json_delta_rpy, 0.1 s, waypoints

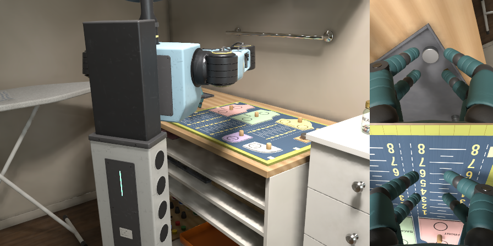R 461 39 88, -5 -9 -100, 49 86 -10, 32, tips 18 -24 131, 19 24 131, -19 24 131, -19 -24 131. L 625 341 88, 9 5 -99, -50 87 0, 32, tips 19 24 131, 19 -24 132, -19 -24 131, -19 24 131. Base. Camera -958 -603 506, 86 41 -31, 42 -90 -4

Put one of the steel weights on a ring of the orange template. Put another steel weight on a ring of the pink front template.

{"right": {"position": {"x": 1.3, "y": 0.1, "z": 0.5}, "rotation": {"roll": 0.1, "pitch": -0.1, "yaw": -0.5}, "index": {"index_x": 0.0, "index_y": 0.5, "index_z": -0.1}, "middle": {"middle_x": 0.0, "middle_y": 0.1, "middle_z": -0.1}, "ring": {"ring_x": 0.0, "ring_y": -0.5, "ring_z": 0.0}}, "left": {"position": {"x": 0.7, "y": -0.1, "z": -0.8}, "rotation": {"roll": -0.2, "pitch": 0.3, "yaw": 0.0}, "thumb": {"thumb_x": 0.0, "thumb_y": -0.4, "thumb_z": -0.1}, "index": {"index_x": 0.0, "index_y": -0.1, "index_z": -0.1}, "middle": {"middle_x": 0.0, "middle_y": -0.1, "middle_z": -0.1}, "ring": {"ring_x": 0.0, "ring_y": -0.2, "ring_z": -0.1}}, "base": {"forward": 29.1, "left": 50.0, "turn_left": -0.1}}
